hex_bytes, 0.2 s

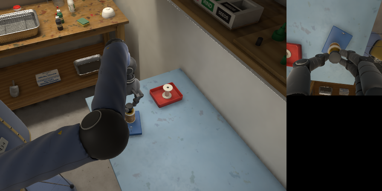R -61 880 726, 0 100 1, -87 0 -50, 28, tips 0 -26 176, 15 24 177, -15 25 177. Base. Camera 1017, 1 74 67, 100 -1 0

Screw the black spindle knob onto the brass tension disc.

8098008007FF7FAC94E99800800800800800800800800800800800800
